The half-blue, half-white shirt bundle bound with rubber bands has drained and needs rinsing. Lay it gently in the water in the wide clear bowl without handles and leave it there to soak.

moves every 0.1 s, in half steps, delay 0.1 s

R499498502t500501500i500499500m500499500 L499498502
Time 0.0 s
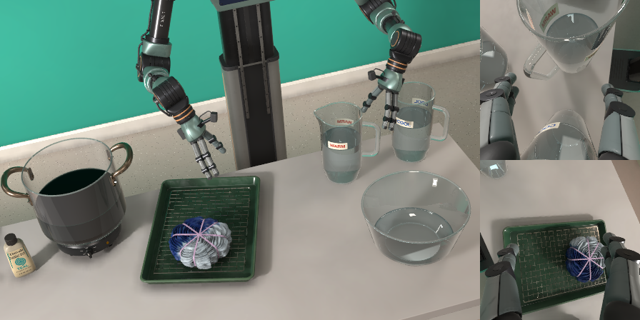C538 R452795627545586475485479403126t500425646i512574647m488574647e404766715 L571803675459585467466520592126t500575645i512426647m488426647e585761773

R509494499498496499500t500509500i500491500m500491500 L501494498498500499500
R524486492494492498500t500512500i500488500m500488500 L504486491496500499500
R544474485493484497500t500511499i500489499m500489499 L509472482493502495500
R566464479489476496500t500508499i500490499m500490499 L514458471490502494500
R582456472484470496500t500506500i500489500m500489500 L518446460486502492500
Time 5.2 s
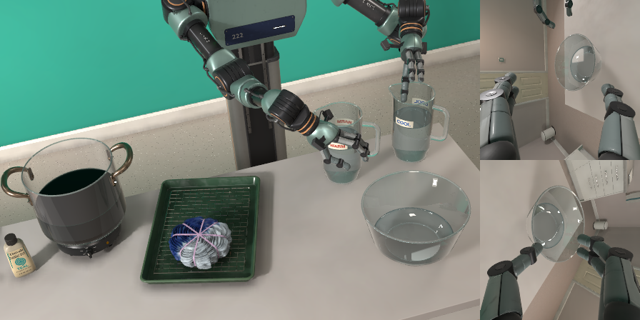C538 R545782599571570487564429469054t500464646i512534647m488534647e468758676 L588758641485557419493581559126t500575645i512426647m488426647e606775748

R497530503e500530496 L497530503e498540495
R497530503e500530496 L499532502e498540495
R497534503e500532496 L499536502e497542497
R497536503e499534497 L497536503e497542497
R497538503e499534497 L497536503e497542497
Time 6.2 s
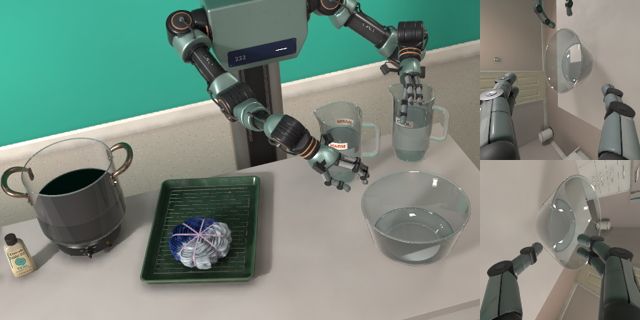C538 R545801599571570487564429469054t500464646i512534647m488534647e468778676 L588777641485557419493581559126t500575645i512426647m488426647e606795748

Le498506495
hold
hold
hold
R504518501t500504500i500497500m500497500
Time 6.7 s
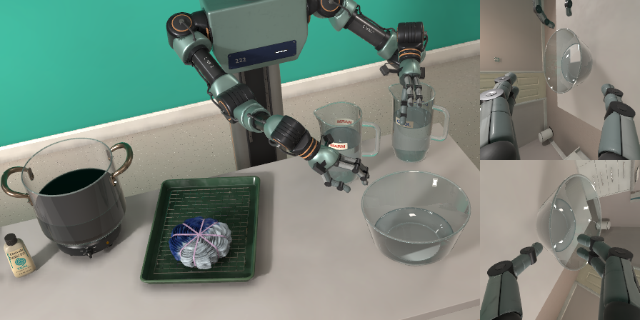C538 R545801599571569487564429469054t500464646i512534647m488534647e468780675 L588777641485557419493581559126t500575645i512426647m488426647e606797747

R508536501t500505500i500495500m500495500
R509544499t500505500i500495500m500495500
R510546497t500505500i500495500m500495500
R510540497t500508498i500495499m500495499
R507532498t500504500i500497500m500497500
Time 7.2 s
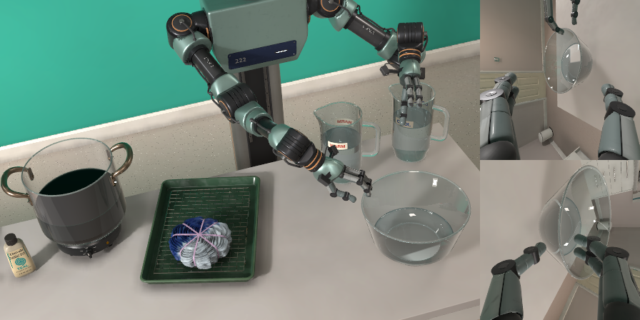C538 R548812598571570488564430469042t500470646i512529647m488529647e468779675 L588778641485557419493581559126t500575645i512426647m488426647e606797747

R504524500t500505500i500495500m500495500
R504520501t500504500
R499512502t500505500i500495500m500495500
Rt500505500i500495500m500495500
Rt500504500i500495500m500495500
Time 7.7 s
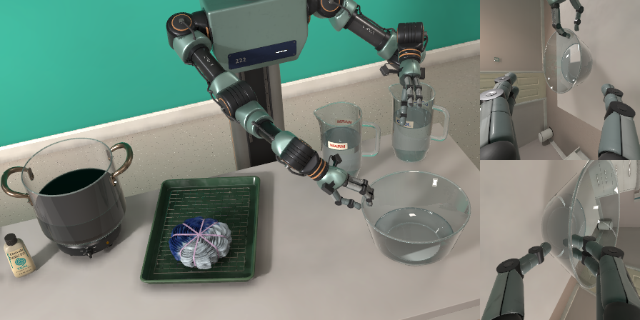C538 R550818597571570488564429469027t500478645i512522646m488522646e468776674 L588778641485557419493581559126t500575645i512426647m488426647e606797747

Rt500504500i500495500m500495500
Rt500504500i500495500m500495500
Rt500504500i500495500m500495500
Rt500504500i500495500m500495500
Rt500504500i500500499m500500499
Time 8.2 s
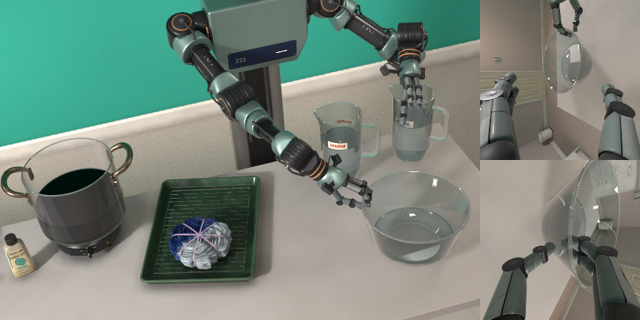C538 R550818597571569487564429469015t500485645i512516647m488516647e468776674 L588778641485557419493581559126t500575645i512426647m488426647e606797747

R496498505t500504501i500501500m500501500
Rt500504501
Rt500505500
Rt500506500
Rt500508496i500493498m500493498
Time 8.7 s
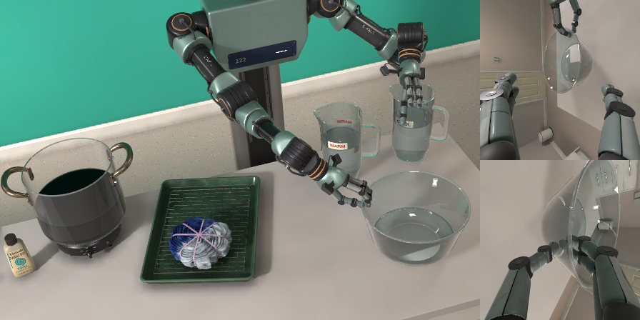C538 R550818597571570487564429469009t500491646i512517647m488517647e468776674 L588778641485557419493581559126t500575645i512426647m488426647e606797747

Rt500516491i500485494m500485494
R493498508t500522484i500479490m500478490
R481498510t500520486i500479490
R471496512t500519488i500479491m500479491 L497496503
R462496515
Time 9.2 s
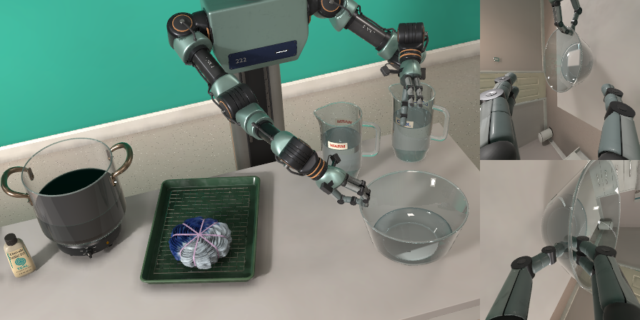C538 R548818598571570487564430469000t500498642i512514646m488514646e468779675 L588778641485557419492581559126t500575645i512426647m488426647e606797747

R457496515
R454496518
R450496519
R447498520
R444498521
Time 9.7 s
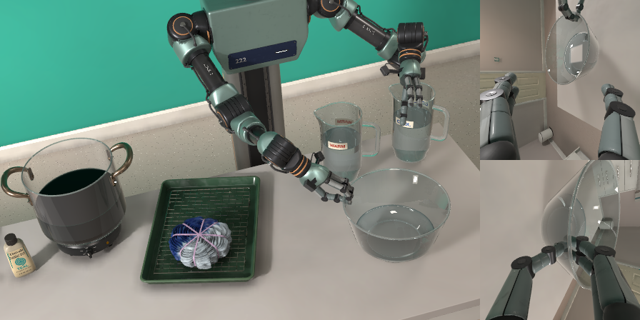C538 R537818602571570487564430469000t500498642i512513646m488513646e465792681 L588778641485557419493581559126t500575645i512426647m488426647e606797747

R446498522
R446498522
R444496521
R444496521
R444498521
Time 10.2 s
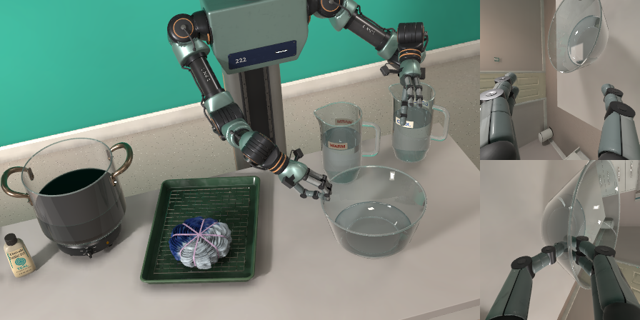C538 R522818607571570487564430469000t500498642i512513646m488513646e458803686 L588778641485557419493581559126t500575645i512426647m488426647e606797747

R447498520
R447496520
R449498521t500518489i500479490m500479490
R452498518
R457498515
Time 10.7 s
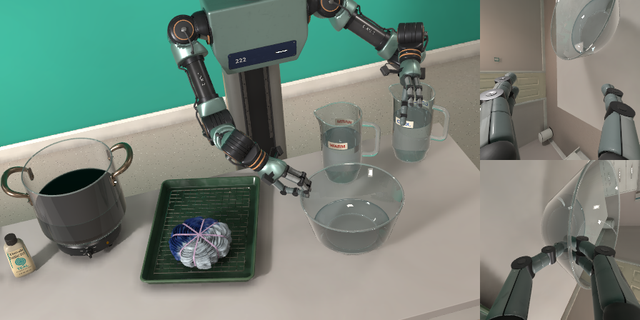C538 R509818612571570487564429469000t500498642i512513646m488513646e450810690 L588778641485557419493581559126t500575645i512426647m488426647e606797747

R463498513
R469498514
R475498509
R483498506
R490498505
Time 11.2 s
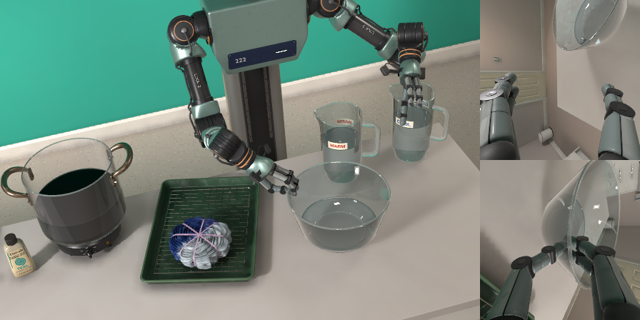C538 R501818615571570487564430469000t500498642i512513646m488513646e443813691 L588778641485557419493581559126t500575645i512426647m488426647e606797747

hold
hold
Rt500513493i500484493m500484493
Rt500505498i500494498m500494498
Rt500499500i500501500m500501500
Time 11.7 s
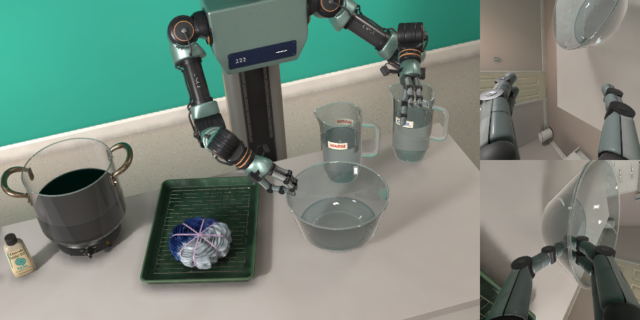C538 R501818615571570487564430469000t500498643i512513646m488513646e443814692 L588778641485557419493581559126t500575645i512426647m488426647e606797747

Rt500498500i500502500m500502500
R497498501t500497500i500502500m500502500
Rt500496500i500503499m500503499
Rt500486501i500508499m500508499
Rt500486502m500508500
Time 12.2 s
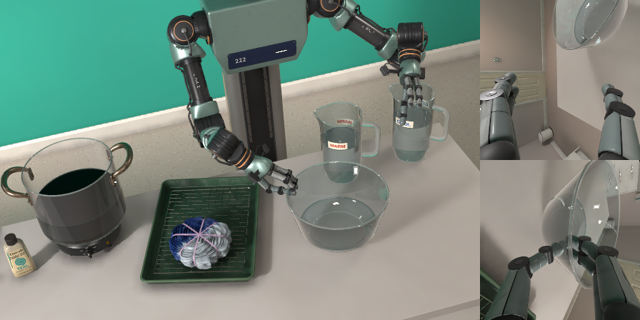C538 R501818615571570487564430469006t500494643i512517647m488517647e442814692 L588777641485557419493581559126t500575645i512426647m488426647e606797747

Rt500488502i500504501m500504501
Ri500499500m500499500
R497496501t500492500i500502500m500502500
R494484504t500485500i500511500m500511500
R490468505t500479500i500520500m500520500
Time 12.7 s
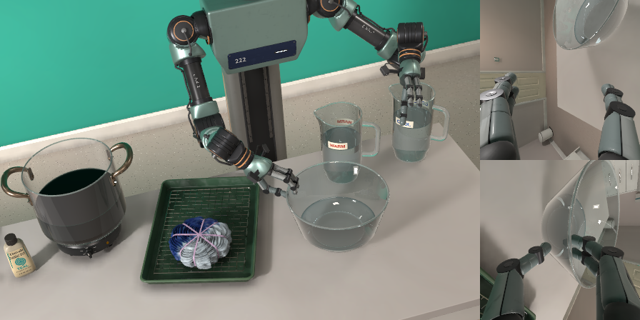C538 R500817615571570487564429469031t500476645i512524646m488524647e442814691 L588778641485557419493581559126t500575645i512426647m488426647e606797747

R481450505503508497500t500475500i500525500m500525500
R468442505507520492500t500475500i500527500m500527500
R446452500513540488500t500473500i500524500m500527500
R429468496520558482500t500474500i500521500m500521500
R425484494523566479500t500484500m500513500
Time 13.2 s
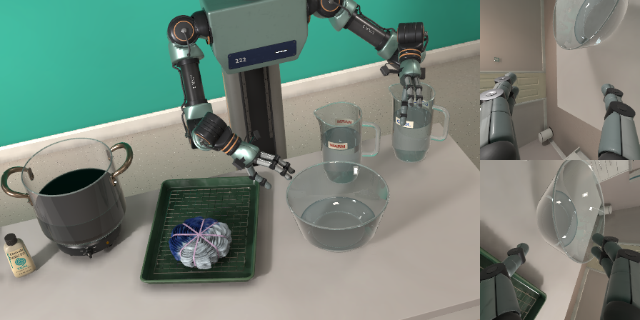C538 R493806615571567479554429455099t500442646i512557647m488558648e436814690 L588778641485557419493581559126t500575645i512426647m488426647e606797747

R432498493523566479500i500510499m500508499
R437506490523566479500t500498499
R439506491523568479500
R443506491523566479500t500499500
R443506491523568479500m500501500
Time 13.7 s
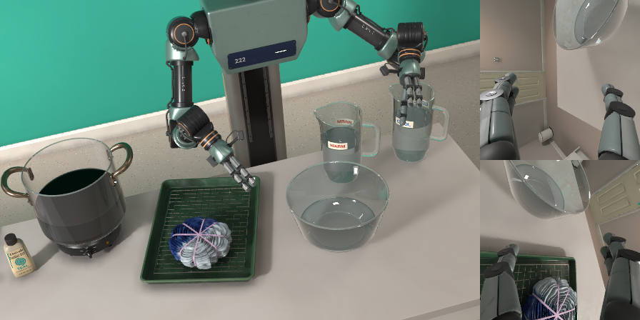C538 R473805612559562448493440421126t500425645i512573646m488573647e420820699 L588777641485557419493581559126t500575645i512426647m488426647e606797747

R447504492523566481500
R447504492523566481500
R446504490523566479500
R444504489523568479500
R442508488523568481500
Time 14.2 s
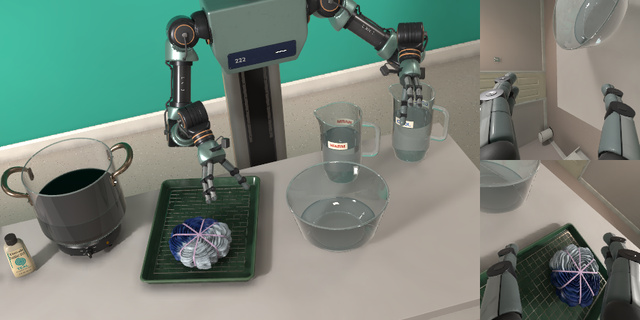C538 R457807608533566433435464433126t500424646i512574646m488574647e417821703 L588777641485557419493581559126t500575645i512426647m488426647e606797747

R441512487523568481500
R438522484523568479500
R438532482523564481500
R445540482519554484500
R456544485515542489500
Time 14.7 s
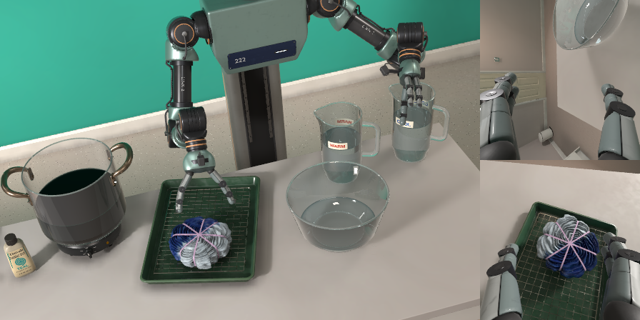C538 R441814603505578437403490480126t500425646i512574646m488574647e419819699 L588777641485557419493581559126t500575645i512426647m488426647e606797747

R470538488509524495500
R481528493
R492514499
R497502501498500499500
hold
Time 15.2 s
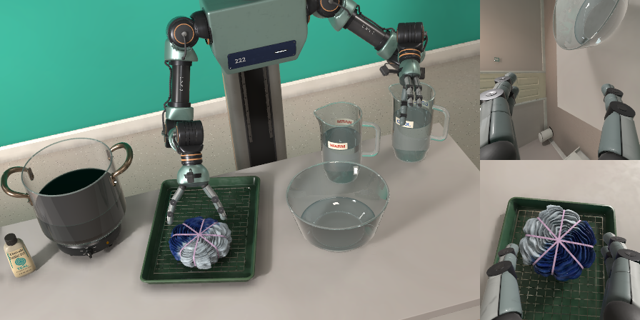C538 R435822601499581441400494494126t500425646i512574646m488574647e416819698 L588777641485557419493581559126t500575645i512426647m488426647e606797747

hold
hold
hold
R502498501
hold
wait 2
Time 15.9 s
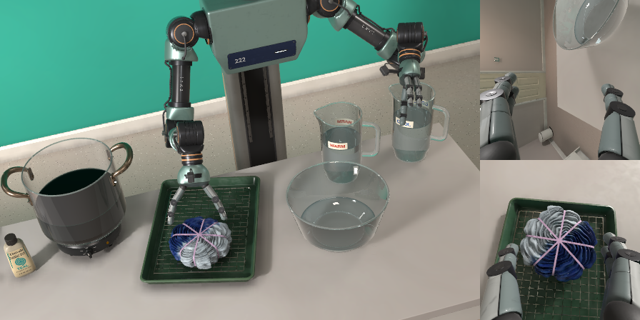C538 R435822601499581441400494495126t500425646i512574646m488574647e417819698 L588777641485557419493581559126t500575645i512426647m488426647e606797747

Rt500499499i500502500m500502500
Rt500492495i500510496m500509496
Rt500482488i500519490m500518490
Rt500477483i500523485m500523485
Rt500481485i500519486m500520486
hold
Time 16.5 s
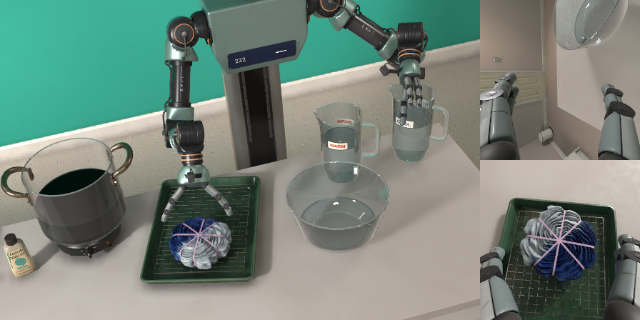C538 R435822601499581441400494495126t500405632i512594635m488594635e417819698 L588777641485557419493581559126t500575645i512426647m488426647e606797747

Rm500505495
Rt500499498
hold
R498508499
R497524497
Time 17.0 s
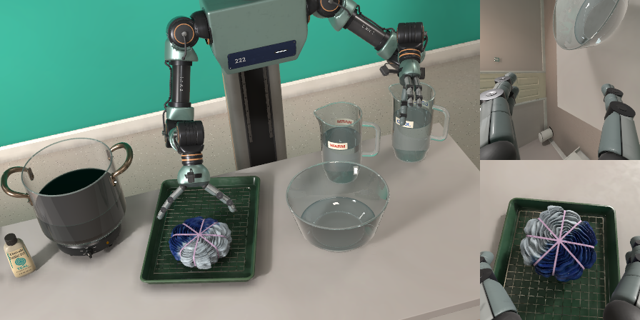C538 R435822600499581441400494495126t500398626i512601629m488601629e417819698 L588777641485557419493581559126t500575645i512426647m488426647e606797747

R498540493
R498552488
R498556488
R497550490
R499542491
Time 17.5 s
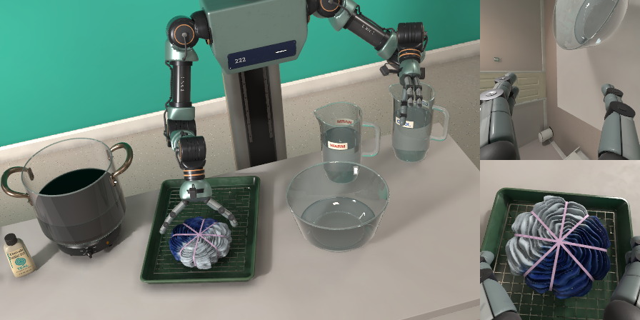C538 R435835598499581441400494494126t500398626i512601629m488601629e417821702 L588777641485557419493581559126t500575645i512426647m488426647e606797747

R498532493
R500526496
R500524496
R500518496
R500510500
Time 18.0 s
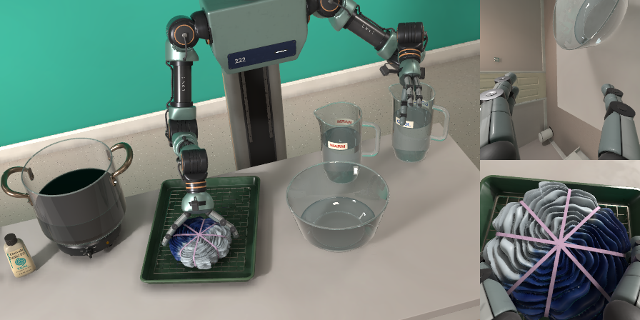C538 R435843595499581441400494495126t500398626i512601629m488601629e418822703 L588777641485557419493581559126t500575645i512426647m488426647e606797747

hold
Rm500502499
Rt500508508i500490506m500490506
Rt500512511i500487509m500486509
Rt500512510i500487508
Rt500511508i500489507m500488508
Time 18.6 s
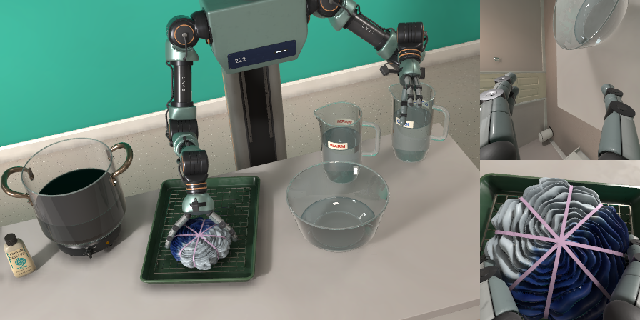C538 R435844595499581441400494494126t500405632i512593635m488594634e418822703 L588777641485557419493581559126t500575645i512426647m488426647e606797747

Rt500500499i500491506m500489508
Ri500486509m500488508
Rt500499499i500486509m500499500
Rt500499500i500485507
Rt500504503i500493503m500493504
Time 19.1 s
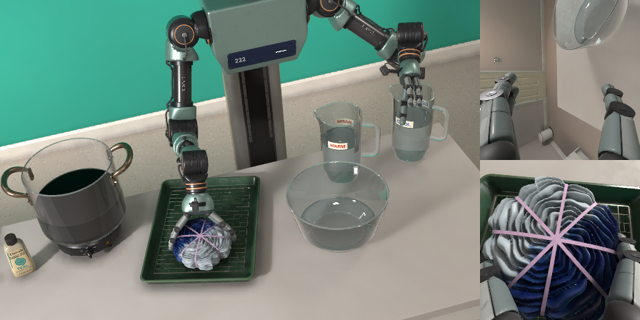C538 R435844595499581441400494495126t500404631i512584642m488587639e418822703 L588777641485557419493581559126t500575645i512426647m488426647e606797747

Rt500515509i500486505m500482509
Rt500525513i500477508m500474511
Rt500527512i500474508m500474509
Rt500527511i500473508m500475507
Rt500526510i500473507m500475507
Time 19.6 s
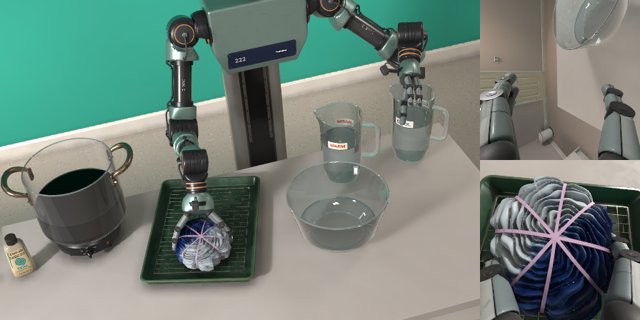C538 R435843595498580440400494494126t500418639i512573646m488573646e418822703 L588777641485557419493581559126t500575645i512426647m488426647e606797747

Rt500524509m500477506
Rt500524508i500476505m500478506
Rt500525508i500476504m500477505
Rt500528508i500474502m500475503
Rt500532508i500471501m500471501
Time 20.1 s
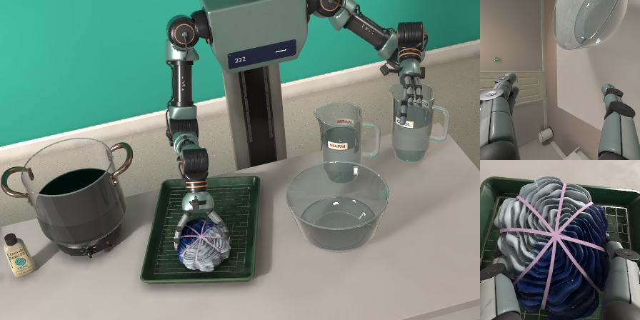C538 R435842595498580440400494494125t500425644i512566648m488566649e419822703 L588777642485557419493581559126t500575645i512426647m488426647e606797747

Rt500532508i500472501
Rt500533507i500472500m500473500
Rt500533507i500473500m500474500
Rt500533506i500473500
Rt500534505i500473500m500475500
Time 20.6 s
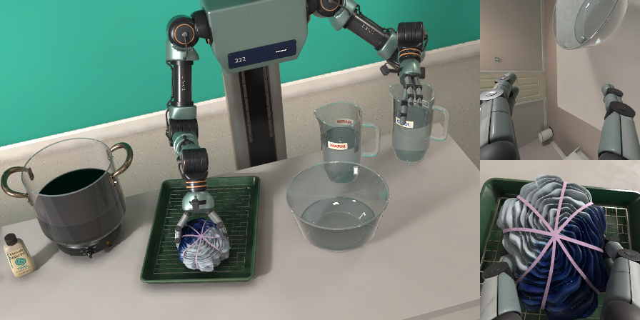C538 R435842595499580440400494494113t500429646i512560647m488558647e418822703 L588777642485557419493581559126t500575645i512426647m488426647e606797747

Rt500534504i500472500m500475500
Rt500534504m500474500
Rt500534502i500471499
Rm500474499
Rt500533502i500471499m500473499
Rt500534501i500470499m500473499
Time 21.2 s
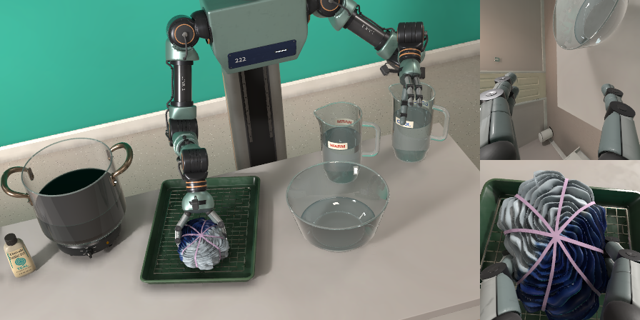C538 R435842595499580440400494494106t500434646i512558647m488556647e418822703 L588777641485557419493581559126t500575645i512426647m488426647e606797747

Rt500534501i500470499m500473499
Rt500534501i500469499m500473499
Rt500534500i500469498m500472499
Ri500469498
Rt500533500i500469498m500473499
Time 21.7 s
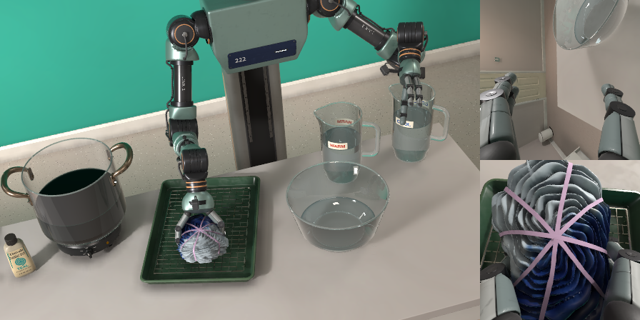C538 R435842595499580440400494494098t500439646i512555646m488552646e418822703 L588777642485557419493581559126t500575645i512426647m488426647e606797747

Rt500531499i500468498m500474499
Rt500530498i500468497m500475498
Rt500530498i500469497m500475498
Rt500528497i500470496m500475497
Ri500472496m500476498
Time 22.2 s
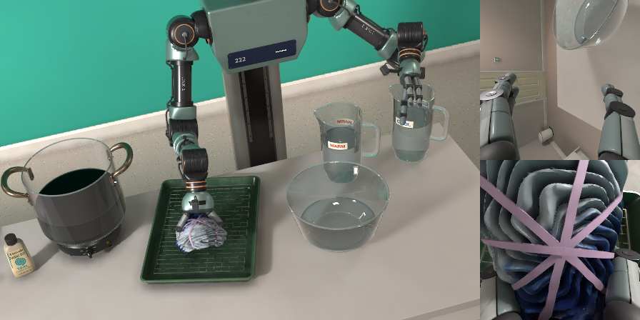C538 R435842595498580440400494494072t500454645i512544646m488541645e418822703 L588777641485557419493581559126t500575645i512426647m488426647e606797747

Rt500518498i500477497m500481499
Rt500513499i500480498m500484500
Rt500507500i500484499m500488501
R501506503t500504501i500486500m500490501
R501492503t500502501i500488500m500492501
R499472502t500504501i500488500m500493501
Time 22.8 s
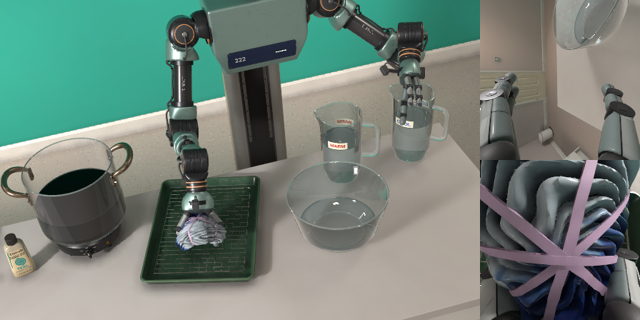C538 R435842595498580440400493494070t500453645i512542647m488538645e419822703 L588777641485557419493581559126t500575645i512426647m488426647e606797747

R497450501t500504501i500490500m500495501
R499440504
R500442504
R499452502t500512501i500485499
R497466501t500516501i500482499m500489500
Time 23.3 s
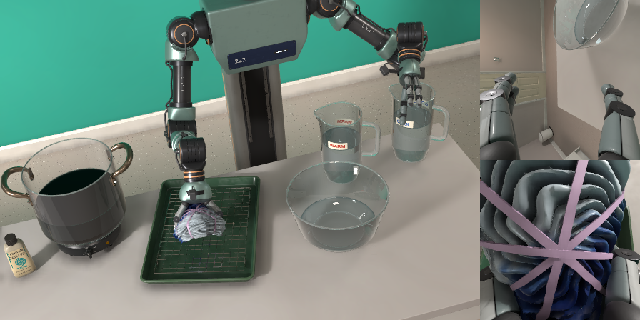C538 R435831595499581441400494495085t500442645i512547647m488541647e418819699 L588777641485557419493581559126t500575645i512426647m488426647e606797747

R497480501t500520501i500479499m500487499
R499490502t500522500i500478498m500485498
Rt500519500
Rt500515501i500482499m500490500
Rt500510501i500485499m500494500
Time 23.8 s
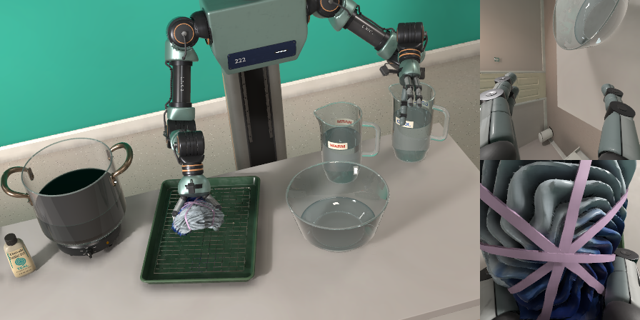C538 R435827595499581441400494495074t500449644i512543647m488536646e418818697 L588777641485557419493581559126t500575645i512426647m488426647e606797747

Rt500508501i500487499m500495500
R509490499501496498500t500508501i500488499m500495500
R526480495501488498500
R544468492501480498500t500509501i500487500m500495501
R560456489501472496500i500487500
R571450489502468494500m500494500
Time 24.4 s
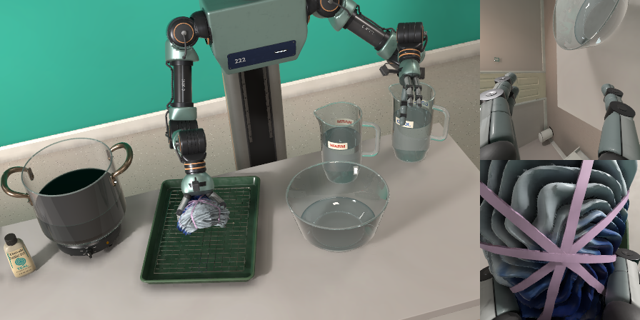C538 R441823594504581442401495486082t500444644i512546647m488540646e421817694 L587777641485557419493581559126t500575645i512426647m488426647e606797747

R575448489502466494500
R576446491502466494500t500514501i500484499m500490499
R576448493501466496500t500517501i500482499m500489499
R577448496501466496500t500517501i500481499m500488499
R578450498504466495500
